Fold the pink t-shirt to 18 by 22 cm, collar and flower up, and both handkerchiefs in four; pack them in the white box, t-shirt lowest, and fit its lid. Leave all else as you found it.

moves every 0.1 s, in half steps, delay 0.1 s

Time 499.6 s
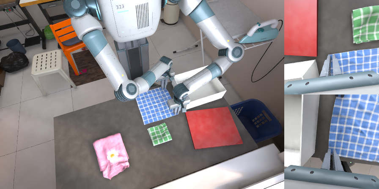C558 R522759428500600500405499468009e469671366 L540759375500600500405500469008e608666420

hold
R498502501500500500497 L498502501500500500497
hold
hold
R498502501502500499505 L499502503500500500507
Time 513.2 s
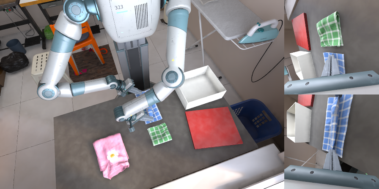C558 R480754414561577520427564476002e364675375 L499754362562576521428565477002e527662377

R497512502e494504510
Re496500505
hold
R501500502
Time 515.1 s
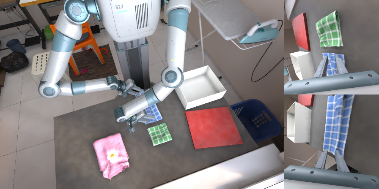C558 R482754415561576520427565477033e363677379 L500754362562576520428565477033e527662377

R513490506e503512514 L515488506
R509494504e502512515 L512494505
Re501508511 L507492505
R505496504 L505494504
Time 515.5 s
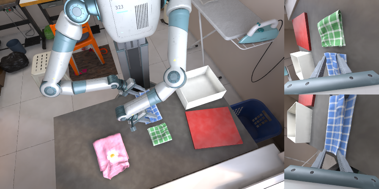C558 R483753415561577520427564476046e363679382 L502753363562576520428565477045e530661376

hold
R499496503 L499496503
R492486498e486492503 L490486499
R481476495e476482502 L482474496
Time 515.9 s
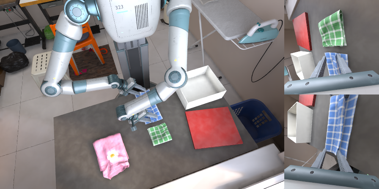C558 R484753416561577519427564476046e363680383 L503753363562576520428565477045e531661376

R475468493e471474498 L476466495
R474464491e472470491 L476464495
R477466488e474468487 L479464496
R479468484501500502497e478470485 L487466498499500503500
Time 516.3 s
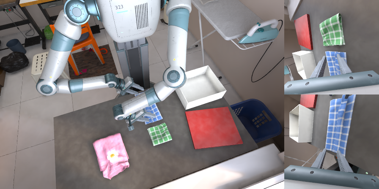C558 R479747414561577519427564476046e357675383 L498747362562576520428565477045e528658374

R483472475501508506500 L496470500499508510500
R486474467501516513500 L504474502495518516497
R489478460500522516500 L510476506494526522500
R490480455499524519500 L515478510493526525500
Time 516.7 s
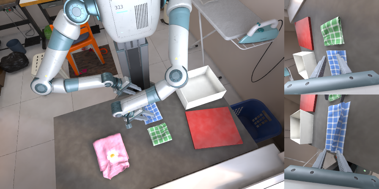C558 R476742408558580516423561481043e355672382 L497742361558580515422559481042e536654372

R491482452499526519500 L518478511493526525500
R493482451499526519497 L520478511493526525500
R493482451499526519500 L520480511496528525500
R493482451499526519500 L522480511496528525496
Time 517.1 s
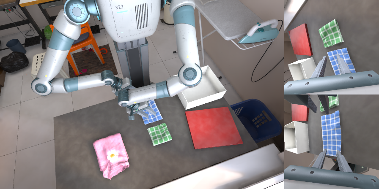C558 R474739400551586508414551494040e357673380 L500738363546589502411546492042e551650371

R493482451499524519500 L522480511495526524500
R494482448499524519500 L523478512493526525500e582468507
R494484448499524519500 L521480513493526525500e582470511
R495484450499526519497 L521480513493526525500
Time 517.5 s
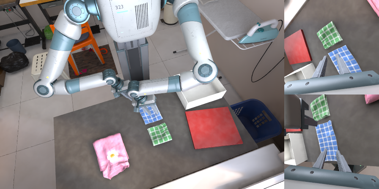C558 R473736390541591501409541508040e362674377 L504735364531595492405531507038e566645373

R492482449499526519500 L520480511493526525500
R493482451499526519500 L520478511494526526497
R492482449499524519500 L522478511494528526500
R492484454499522519500 L520480511495526524500
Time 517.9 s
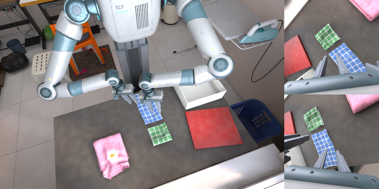C558 R471733381530595495407530522037e368675372 L507731366514598484404517522035e582641378

R496488468500516512500 L515486510497518515500
hold
hold
hold
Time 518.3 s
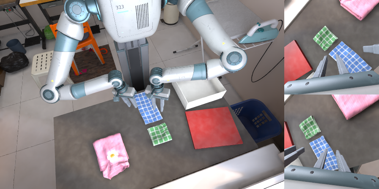C558 R471731376523597493408524530037e371675370 L510729367503598481405509531035e589639381

hold
hold
hold
hold
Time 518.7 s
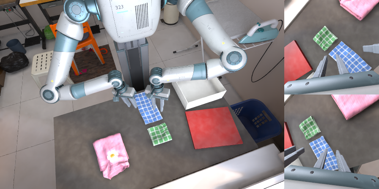C558 R470732375523597493408524531037e371675370 L510729367503598481405509531035e589639381

L504500502
hold
hold
R501498502
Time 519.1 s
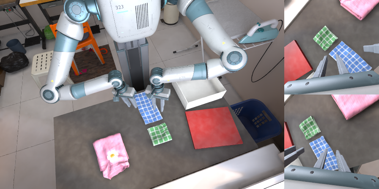C558 R470732376523597493408524530037e371675370 L510729367503598481405509531035e589639381

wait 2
R500498512503508501500 L494506522498510501500
R501500522505516502500 L486516540498522504500
R501500530508522502500 L481522556497528506500
R500500532508524502500 L481524559497530506500e501520511
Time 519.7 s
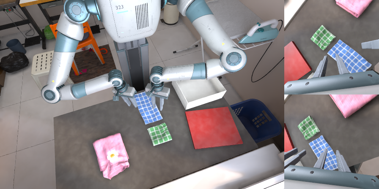C558 R470732378522597493410523536037e372676370 L509731371501598480408508539035e589641382

R499500531508526502500 L479524560498530505500
R499500531507524501500 L478524558498530504500
R499500531507524501500 L478524558498530505500
R499500531507524501503 L480524557498530505500
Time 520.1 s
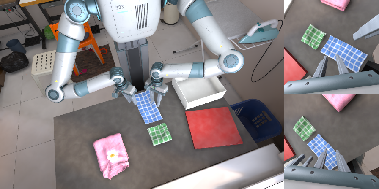C558 R470732383521598495416520551037e374681374 L505736382494598479417506555035e589645384

R500500532508524502500 L480524557498530505500e499520510
R500500532508524502500 L481524559497530506500e495518507
R501500530508524502500 L481524559496530505500e493522508
R499500531510524501500 L480524557498530504500e495526512
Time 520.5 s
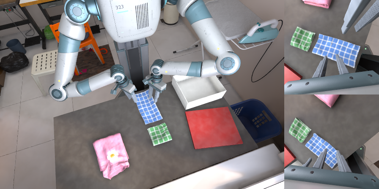C558 R470732389519598498426516565040e376685379 L501741393486597480430505571035e588650386

R499500531509524500500 L480524557498530505500e502536524
R499500531507524501503 L480524557498530505500e509546536
R499500531507524501500 L481524559498530505500e514552545
R502500531508524502500 L481524559498530505497e512552550
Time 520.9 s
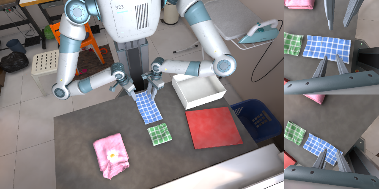C558 R470732394519598500437512577043e377689384 L497745403479596482444504583035e589658392

R499500531508524502500 L478524558497530506500e513552552
R499500531508524502500 L480524557496530505500e510548550
R499500531507524501500 L480524557496530505500e504540539
R499500531509524500500e503512521 L480524555498528504500e504532535
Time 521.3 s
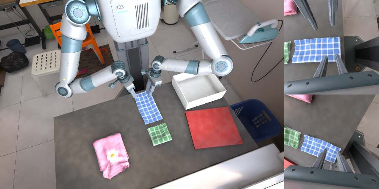C558 R470732399518598502449507586043e378692389 L493750413473595484461504592032e590667400

R499500531507524501500e500504509 L487524537499520503500e503524526
R499500531508524502503e501498497 L493522520499510503500e504516519
R499500531508524502500e502502503 L498522505e505512518
R500500528509522500500 L501522502e507514521
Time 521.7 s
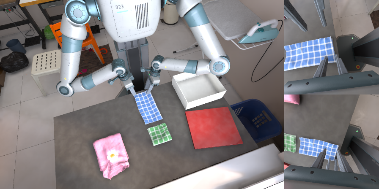C558 R470733404518598505463502593046e378693390 L492754418470595486469504595032e591671405

R500500521506514499500 L500522500e508518526
R500498512503508501500 L501520502e506518527
L498512501e504512519
L499506503
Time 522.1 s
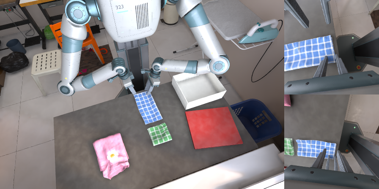C558 R469733407518598506469500595046e378694392 L492758418470595487469504595032e592674409

hold
hold
hold
L501500502500500500495
hold
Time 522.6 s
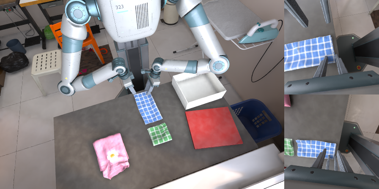C558 R469733407518598506469500595046e378694392 L491758418470594486469504595032e592674409

hold
hold
L501500502500500500495
hold
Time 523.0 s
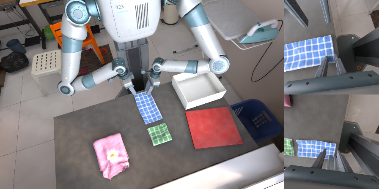C558 R470733407518598506469500595046e378694392 L492758418470594486469504595022e592674410

hold
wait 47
L498500501500500500494
hold
hold
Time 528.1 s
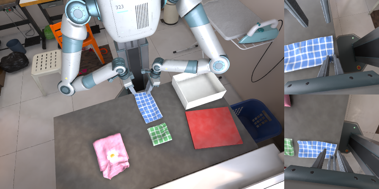C558 R470733407518598506469500595046e378694392 L492758418470594486469504595017e592674409

hold
L500500500500500500494
hold
hold
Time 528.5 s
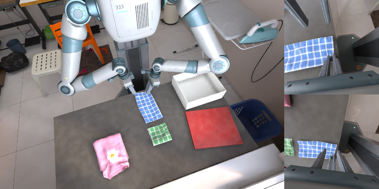C558 R470733407518598506469500595046e378694392 L492758418470594487469504595011e592674409

hold
L500502500500500500497
L500502500500500500497
hold
hold
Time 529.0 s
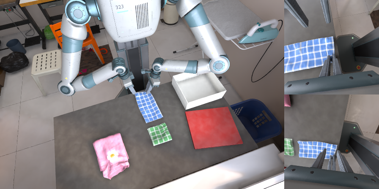C558 R470733407518598506469500595046e378694392 L492758418470594487469503595009e592674409

L500502500499500498495
L500502500499500498495
hold
hold
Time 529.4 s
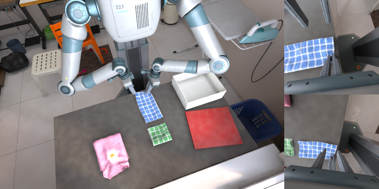C558 R470733407518598506469500595046e378694392 L492758418470595487469504595008e592674409

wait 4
L500494500
L500482500
L499470498
L499464498
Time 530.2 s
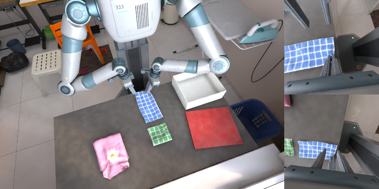C558 R470733407518598506469500595046e378694392 L492756418471595487469504595002e592674409

L498462497
L501460493
L501458490e504476479
L502456487e505474476
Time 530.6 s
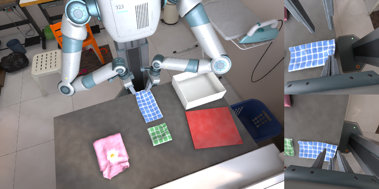C558 R470733407518598506469500595046e378694392 L492748416471595487469504595002e592671406

L500466488e504478479
L499480494e503488489
Le502494495
L501498502
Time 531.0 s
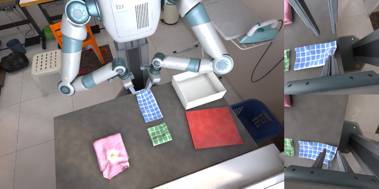C558 R470733407518598506469500595046e378694393 L492744414471595487469504595002e593668404

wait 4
R498500501 L498498501
hold
hold
hold
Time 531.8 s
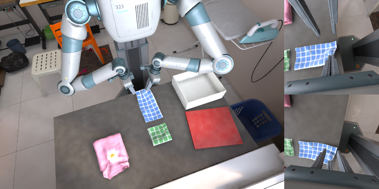C558 R469733407518598506469500595046e378693393 L492744414471595487469504595002e593668403

R499498503500500500506 L502492496503500501500
R499498503500500500513 L505482493504500502500
R498498501 L506476487506498503500
R498500501500500500506 L509474488506500503500
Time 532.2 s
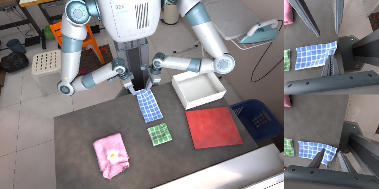C558 R469733407518598506469500595059e378693393 L492742413470595488469502595002e593666403

R498500501 L508474486508500502500
L507476489508500502500
R498498501 L505484493
L503492498
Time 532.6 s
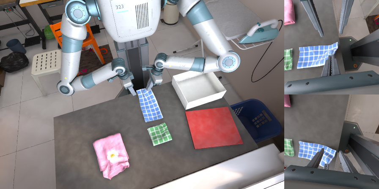C558 R469733407518598506469499595065e377693393 L494738411468595493469497595002e597660400

hold
hold
hold
R510512510500500496500
R520526519500500491500
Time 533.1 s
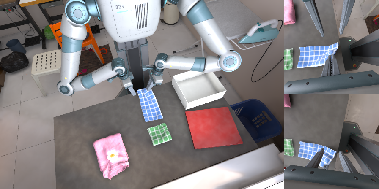C558 R469733407518598506469500595065e377693392 L494738410468595493469497595002e597659400

R525534525500498488500
R526534526499500487500
R527536524498500488500
R527536524499500489500
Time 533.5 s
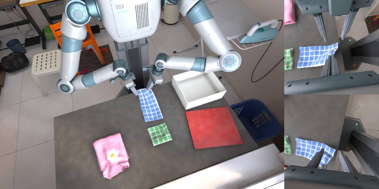C558 R474739411524597506469502595065e376694397 L494738411468595493469497595002e597659400

R522538518
R516540512500500496500
R513542506
R510542506
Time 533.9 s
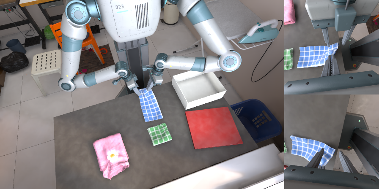C558 R478747413528596506469503595065e375696402 L494738410468595493469497595002e597659400

R510542506
R510538506
R506526503
R504512502
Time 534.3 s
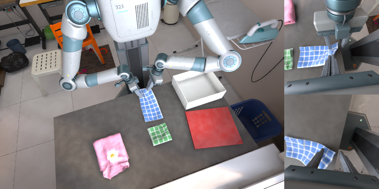C558 R479754414528596506469503595065e376697403 L494738410468595493469497595002e597659400

hold
hold
R500498500500500500491
hold
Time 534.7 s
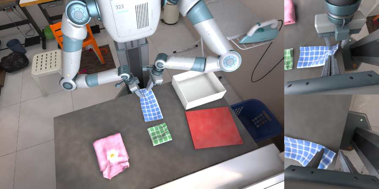C558 R479755414528596506469503595056e376697404 L494738410468595493469497595002e597659400

R500498500500500500491
hold
R500498500500500500491
hold
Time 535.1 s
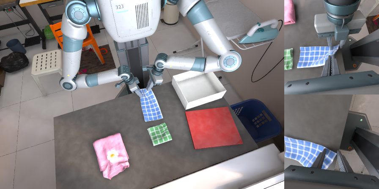C558 R479754414528596506469503595037e376697403 L494738410468595493469497595002e597659400

hold
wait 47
R501500502500500500490
hold
hold
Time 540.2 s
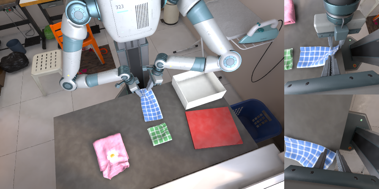C558 R479754414528596506469503595033e376697403 L494738410468595493469497595002e597659400

R500498500
R500498500500500500490
hold
hold
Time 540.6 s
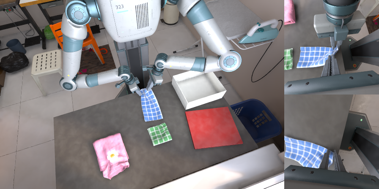C558 R480754414528596506469503595018e376697403 L494738410468595493469497595002e597659400

hold
R498500501499500498492
hold
R498498501500500500500
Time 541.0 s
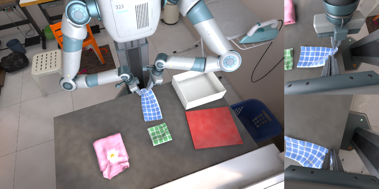C558 R479755413529596506469503595009e376696403 L494738410468595493469497595002e597659400

R501498502
hold
hold
R500500500500500500495
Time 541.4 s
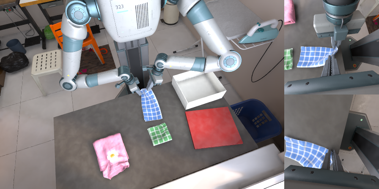C558 R480754413529596506469503595009e376697403 L494738410468595493469497595002e597659400

R500498500500500500495
hold
hold
hold
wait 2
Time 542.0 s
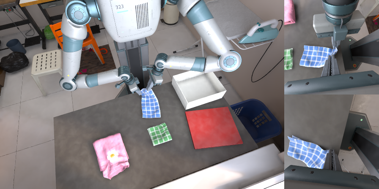C558 R480754413529596506469503595002e376697403 L494738410468595493469497595002e597659400

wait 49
R500488496498506501500 L507496501500506500500
R501478490499510503500 L516494500503512501500
R502470487499514503500 L522492499503514501500
R504468486500516504500 L524492498503516501500e521454484
R503468485500516504500 L524492498503516501500
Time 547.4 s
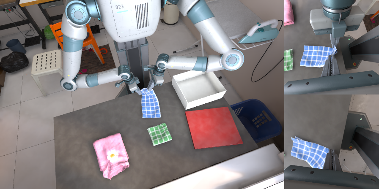C558 R480751412528596505474503596002e377697403 L496737410468595496474496596002e599656399

R505468484500516504500 L523492496504516500500
R503470480503516505500 L521490493504516500500
R504472479508516507500 L518488487503516501500
R504476475511516507500 L516486484503516501500
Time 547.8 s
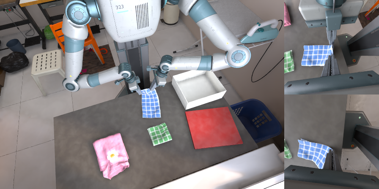C558 R481746409526597503483501599002e381699403 L500736409467594501484493598002e602648396

R504478475513514506500 L514488480503514501500
R503482473513510506500 L512490477504510500500
R500486472514504504500 L510492476506504499500
R500490475514502501500 L508494477509502500500
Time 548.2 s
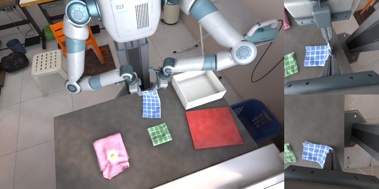C558 R482742403522597509493492599002e386699398 L503734405467594506493491599002e604638392

R501494477514500501500 L507494475511500499500
R501496477513500502500 L507496475511500499500
R501498477513500502500 L508498473511500499500
R500500475514500501500 L506502469511500499500e496474484
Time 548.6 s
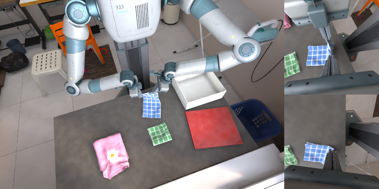C558 R482741399521596517493485599002e386698394 L504733401466594511493486599003e603633389

R500502475516500500500 L505504465512500500500e496490493
R498504471516500500500 L504506463512500500500e493494492
R498504471516500500500 L504508463512500500500
R499506473515500503500 L503510461511500499500
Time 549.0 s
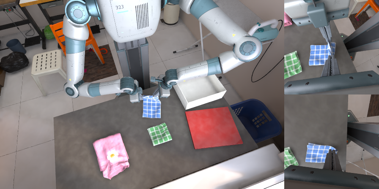C558 R483741394521594527493474596002e387696389 L505734394465592518493478597003e601630387

R499508473515500503500 L505512460512500498500
R499512473517500502500 L504516463512500498500
R498514476516500500500 L505520465512500500500
R499516478516500500500 L505524468512500500500
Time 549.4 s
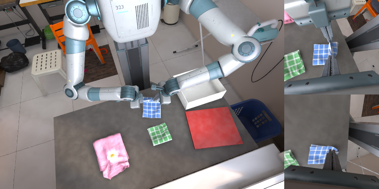C558 R483743389519591537494464593002e389695385 L505736386465590525493471595002e598630384

R499516478516500500500 L505526468512500500500
R499518478517500502500 L506528469512500498500
R500518479517500502500 L504530470512500498500
R498516480514500501500 L506532474511500499500
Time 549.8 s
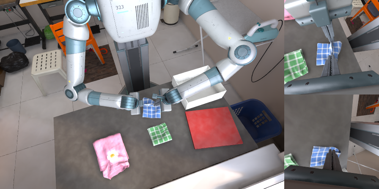C558 R483746385519587545494456589002e390694383 L505740381464588531493465593002e596633383

R497514483513500499500 L505532476509500500500
R498514485512500500500 L505532481509500500500
R498514488513500502500 L505534481509500500500e471530493
R498514488513498502500 L505536481511500499500e469530494
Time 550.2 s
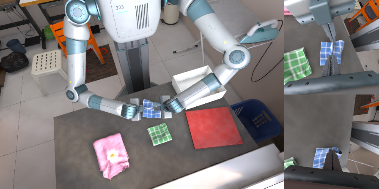C558 R484749381519582553494447585002e394694381 L506746376464585537494458590002e591640383

R496512489513498502500 L506534483508502498500
R496508493 L506524490505502497500
hold
R494500501500500500500
